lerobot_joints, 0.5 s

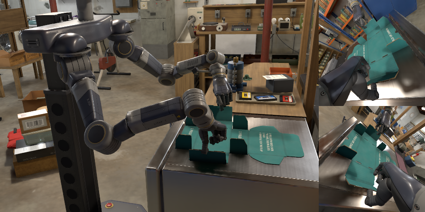R joints 41 57 -51 70 76 -88 -64, 560 -211 906, 9 -2 -100, 23 97 1, 28, tips 16 18 106, 16 79 108, 6 43 74, -10 40 66, -21 39 60. L joints 40 55 -54 78 72 -84 -54, 550 168 905, 9 3 -100, -29 96 0, 29, tips 15 -18 106, 16 -79 108, 6 -44 74, -10 -40 66, -21 -39 60. Torso joints 558. Base. Camera 693 -1168 1438, -28 89 -36, 96 29 -5
{"right_j1.pos": 40.9, "right_j2.pos": 57.3, "right_j3.pos": -51.2, "right_j4.pos": 70.1, "right_j5.pos": 75.7, "right_j6.pos": -87.6, "right_j7.pos": -64.1, "right_grip.pos": 29, "right_thumb_x.pos": 15.6, "right_thumb_y.pos": 17.8, "right_thumb_z.pos": 106.1, "right_index_x.pos": 16.0, "right_index_y.pos": 78.6, "right_index_z.pos": 107.8, "right_middle_x.pos": 6.2, "right_middle_y.pos": 43.4, "right_middle_z.pos": 74.0, "right_ring_x.pos": -9.9, "right_ring_y.pos": 40.0, "right_ring_z.pos": 65.7, "right_little_x.pos": -21.4, "right_little_y.pos": 39.1, "right_little_z.pos": 59.7, "left_j1.pos": 39.5, "left_j2.pos": 54.9, "left_j3.pos": -54.2, "left_j4.pos": 77.5, "left_j5.pos": 72.1, "left_j6.pos": -83.9, "left_j7.pos": -53.9, "left_grip.pos": 30, "left_thumb_x.pos": 15.4, "left_thumb_y.pos": -17.7, "left_thumb_z.pos": 106.1, "left_index_x.pos": 15.8, "left_index_y.pos": -78.9, "left_index_z.pos": 108.2, "left_middle_x.pos": 6.2, "left_middle_y.pos": -43.6, "left_middle_z.pos": 74.4, "left_ring_x.pos": -9.5, "left_ring_y.pos": -39.6, "left_ring_z.pos": 65.7, "left_little_x.pos": -21.5, "left_little_y.pos": -39.4, "left_little_z.pos": 59.8, "t1.pos": 557.8, "forward.pos": 0.0, "left.pos": 0.0, "turn_left.pos": 0.0}

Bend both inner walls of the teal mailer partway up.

{"right_j1.pos": 40.5, "right_j2.pos": 54.8, "right_j3.pos": -49.4, "right_j4.pos": 70.3, "right_j5.pos": 78.4, "right_j6.pos": -86.0, "right_j7.pos": -65.5, "right_grip.pos": 30, "right_thumb_x.pos": 18.1, "right_thumb_y.pos": 15.9, "right_thumb_z.pos": 106.6, "right_index_x.pos": 15.5, "right_index_y.pos": 78.8, "right_index_z.pos": 107.6, "right_middle_x.pos": 6.1, "right_middle_y.pos": 43.6, "right_middle_z.pos": 73.4, "right_ring_x.pos": -9.9, "right_ring_y.pos": 40.0, "right_ring_z.pos": 65.7, "right_little_x.pos": -21.1, "right_little_y.pos": 39.1, "right_little_z.pos": 59.8, "left_j1.pos": 39.4, "left_j2.pos": 51.9, "left_j3.pos": -52.5, "left_j4.pos": 78.0, "left_j5.pos": 74.6, "left_j6.pos": -81.2, "left_j7.pos": -55.6, "left_grip.pos": 31, "left_thumb_x.pos": 18.4, "left_thumb_y.pos": -15.8, "left_thumb_z.pos": 106.7, "left_index_x.pos": 15.6, "left_index_y.pos": -78.5, "left_index_z.pos": 108.5, "left_middle_x.pos": 6.2, "left_middle_y.pos": -43.6, "left_middle_z.pos": 73.8, "left_ring_x.pos": -9.5, "left_ring_y.pos": -39.6, "left_ring_z.pos": 65.7, "left_little_x.pos": -21.3, "left_little_y.pos": -39.4, "left_little_z.pos": 60.0, "t1.pos": 556.5, "forward.pos": -0.1, "left.pos": 0.0, "turn_left.pos": 0.0}
